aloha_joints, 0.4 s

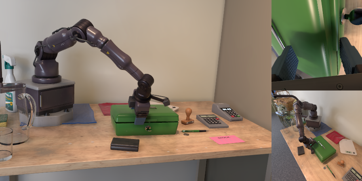R joints 13 66 34 76 -8 66 -35, 424 130 89, -40 34 -85, 64 -56 -53, 73. Camera 1131 -852 466, -58 78 -22, 80 60 5
[0.220, 1.147, 0.595, 1.326, -0.134, 1.145, -0.616, 0.78]

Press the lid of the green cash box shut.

[0.219, 1.154, 0.593, 1.323, -0.136, 1.140, -0.620, 0.78]
